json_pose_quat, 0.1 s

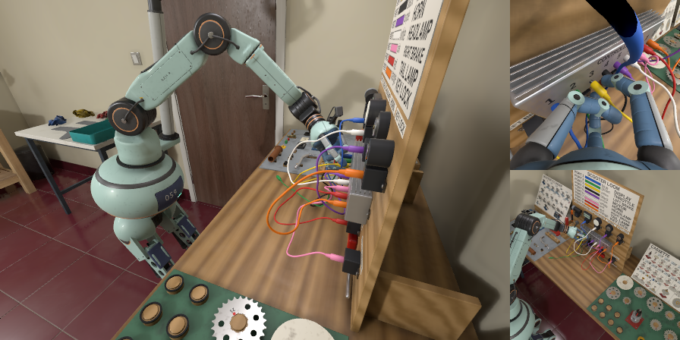R 661 62 1006, 64 -64 -44, -77 -53 -36, 29, tips 0 29 102, 17 9 146, -17 10 147. Base. Camera 658 -554 1305, -35 80 -48, 92 38 -4
{"arm": {"position": [0.661, 0.062, 1.006], "rotation": [0.100, 0.702, -0.476, 0.520], "gripper": 0.029, "thumb": [0.000, 0.029, 0.102], "index": [0.017, 0.009, 0.146], "middle": [-0.017, 0.010, 0.147]}, "base": [0.000, 0.000, 0.000]}

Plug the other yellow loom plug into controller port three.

{"arm": {"position": [0.657, 0.063, 1.006], "rotation": [0.092, 0.702, -0.471, 0.526], "thumb": [0.000, 0.028, 0.103], "index": [0.017, 0.010, 0.146], "middle": [-0.016, 0.009, 0.146]}}
